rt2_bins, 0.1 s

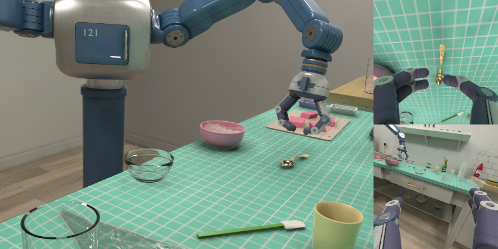R 605 -336 48, 43 90 -6, 88 -40 27, 126, tips 0 -75 146, 12 74 147, -12 74 147. L 549 478 65, 14 -18 -97, 77 64 0, 24, tips 0 21 130, 12 -20 131, -12 -20 131. Camera 1411 38 325, -95 18 -27, 17 98 7

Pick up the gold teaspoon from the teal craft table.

0 128 128 128 128 128 128 0 128 128 128 128 128 128 128 128 128 128 130 122 128 128 128 207 128 128 128 128 128 128 128 128 128
